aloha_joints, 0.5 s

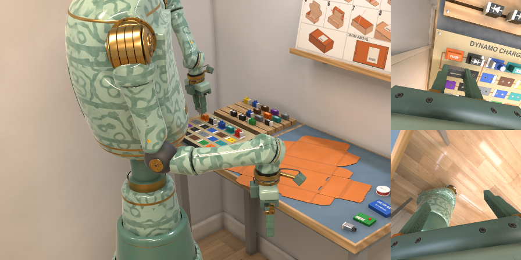R joints 6 -2 14 100 130 130 119, 362 -308 57, 0 0 -100, 0 -100 0, 110. L joints -46 93 -19 115 47 -37 106, 173 473 57, 7 5 -100, 61 -79 0, 31. Torso joints 477. Base. Camera 248 -1554 927, -5 90 -43, 100 2 -7
[-0.811, 1.625, -0.331, 2.011, 0.813, -0.644, 1.852, 0.28, 0.105, -0.028, 0.236, 1.749, 2.273, 2.276, 2.072, 1.00, 0.477, 0.000, 0.000, 0.000]

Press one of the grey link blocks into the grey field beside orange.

[-0.808, 1.503, -0.345, 1.995, 0.748, -0.696, 1.834, 0.01, 0.105, -0.029, 0.238, 1.748, 2.274, 2.273, 2.072, 1.00, 0.478, 0.000, 0.000, 0.000]
